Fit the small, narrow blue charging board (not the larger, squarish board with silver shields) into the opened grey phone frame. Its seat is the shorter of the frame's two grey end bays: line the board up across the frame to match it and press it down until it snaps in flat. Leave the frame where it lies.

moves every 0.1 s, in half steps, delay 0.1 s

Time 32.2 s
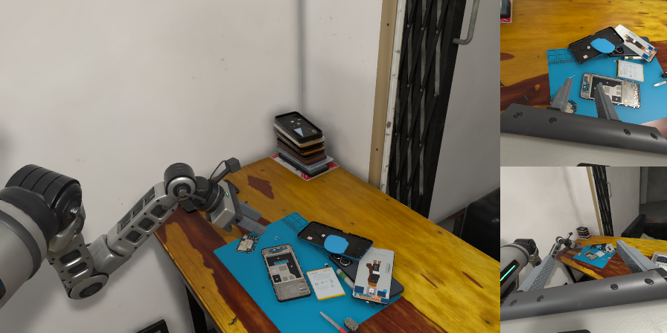C531 R478574284526507596596505473110e428633233 L493652439570569517519505402040e399657413

L477488493
hold
hold
hold
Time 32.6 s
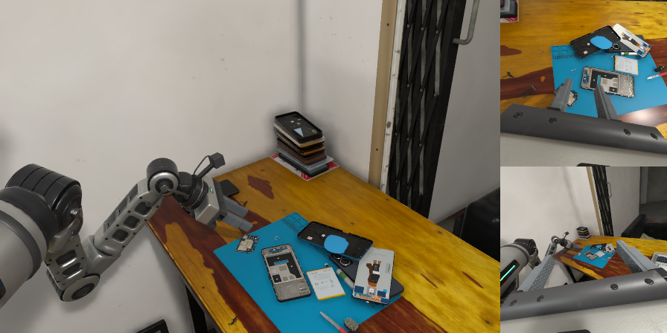C531 R478574284526507596596505473110e428633233 L487648438570569517519505402040e395657412

hold
hold
hold
hold
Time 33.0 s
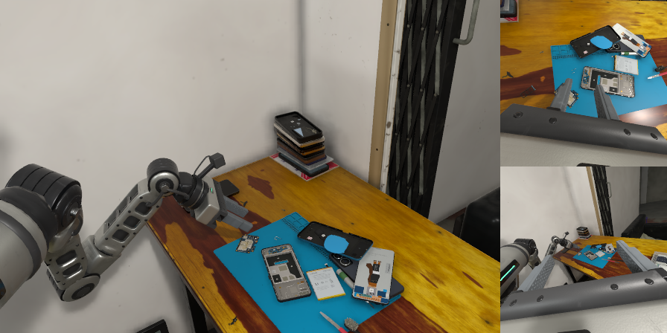C531 R478574284526507596596505473110e428633233 L487648438570569517519505402040e395657412

hold
hold
hold
hold
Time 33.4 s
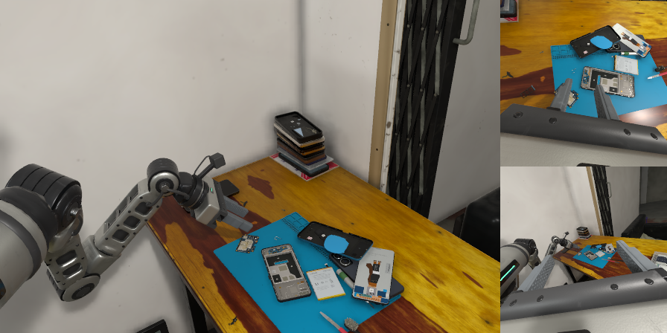C531 R478574284526507596596505473110e428633233 L487648438570569517519505402040e395657412

done
